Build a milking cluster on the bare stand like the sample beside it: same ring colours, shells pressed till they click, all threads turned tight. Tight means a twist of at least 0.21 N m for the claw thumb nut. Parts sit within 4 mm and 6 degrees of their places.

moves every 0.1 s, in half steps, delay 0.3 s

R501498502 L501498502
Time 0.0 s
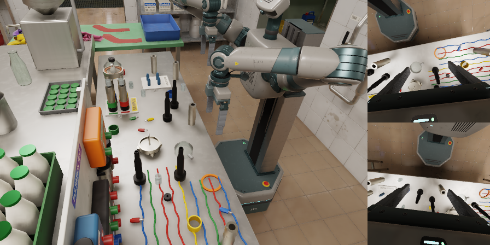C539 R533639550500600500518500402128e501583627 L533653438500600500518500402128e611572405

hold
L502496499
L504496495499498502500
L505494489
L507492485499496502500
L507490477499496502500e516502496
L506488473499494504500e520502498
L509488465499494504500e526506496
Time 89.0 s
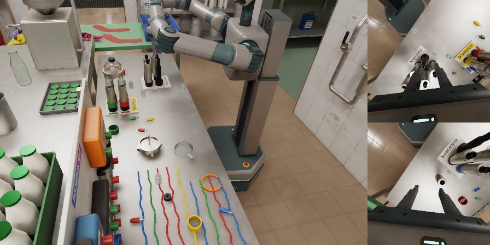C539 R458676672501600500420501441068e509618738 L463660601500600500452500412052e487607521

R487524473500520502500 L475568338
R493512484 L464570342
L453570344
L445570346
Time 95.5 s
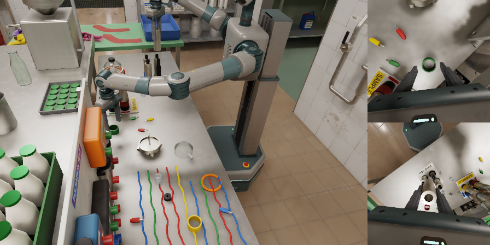C539 R464643621500600500457500410042e488594700 L414710496500600500452500412076e498638482

R503530496
hold
hold
R502500500
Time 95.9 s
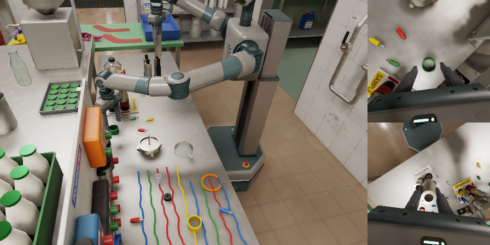C539 R465649617500600500458500409042e486597698 L414710496500600500452500412076e499638481

hold
hold
R502508502 L502510502
R501522504 L502522502
R501542504 L502530502
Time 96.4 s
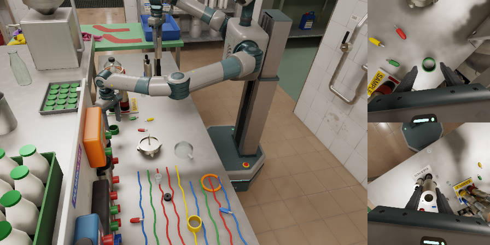C539 R465651617500600500458500409042e486598698 L414710496500600500452500412076e499638481

R502560502 L502526500
R504574503
R504582501e489542504 L502506500
R504588501
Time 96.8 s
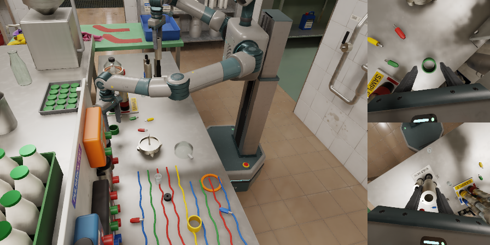C539 R465657617500600500458500409042e485601699 L414714497500600500452500412076e498640482

R502592502
R502600502
R502606500
R504598501
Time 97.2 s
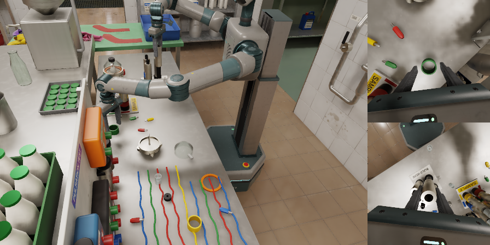C539 R465669617500600500458500409042e484608700 L414715496500600500452500412076e498641482

R504584501
R504562501
R502548500
R502538500
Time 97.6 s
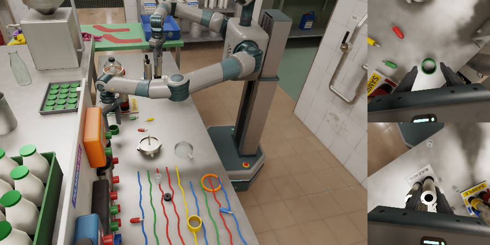C539 R465687617500600500458500409042e482618701 L414715497500600500452500412076e498641482

R502532500
R504528501e497514495
hold
R502528502
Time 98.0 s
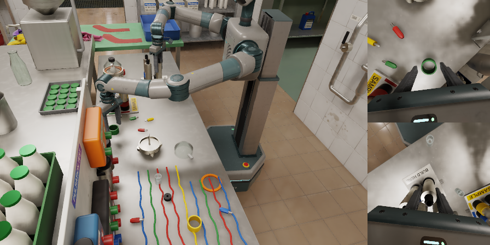C539 R465692617500600500458500409042e481621701 L414714496500600500452500412076e498640482

hold
hold
hold
hold
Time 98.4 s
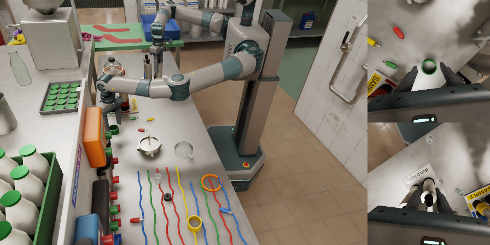C539 R465692617499600500458500409042e481620700 L414715496500600500452500412076e498641483

L500498502
hold
L498498502
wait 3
R504514503
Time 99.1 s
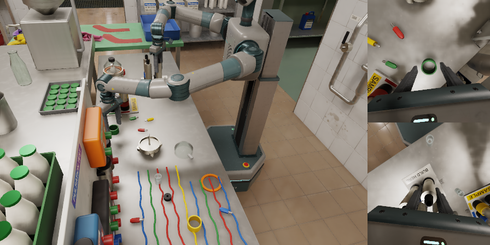C539 R465692617500600500458500409042e481620700 L414715496500600500452500412076e498641483

R504502503500500500510
R504500503
L502498502
R504490501
R504490501
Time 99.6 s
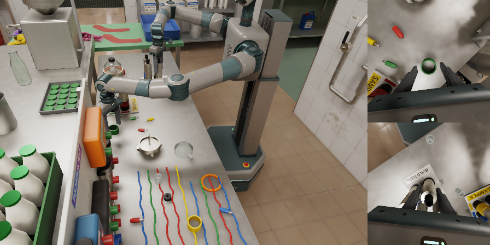C539 R465694617500600500458500409052e481621700 L413715496500600500452500412076e498641483

R502480500
R502464500
R504438501
R504418501
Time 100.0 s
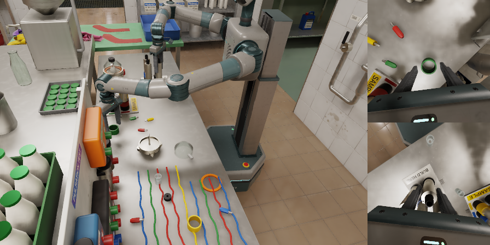C539 R465692617500600500458500409052e482620701 L414715497500600500452500412076e498641483

R506418501
R504432501
R504458501
hold
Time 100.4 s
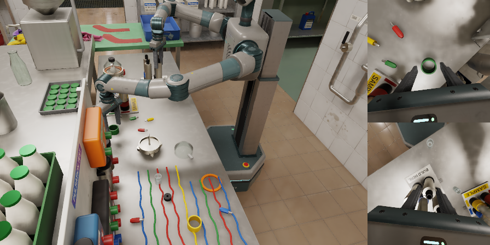C539 R465680617500600500458500409052e483614701 L413715497500600500452500412076e498641483

hold
R502498502500500500473
R502498502
Re500496498
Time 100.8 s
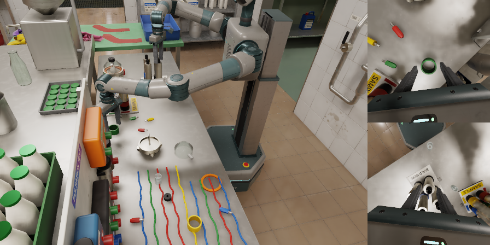C539 R466676617500600500458500409052e483612701 L413715497500600500452500412076e498641483

hold
R502500500
R502506500
R502514500
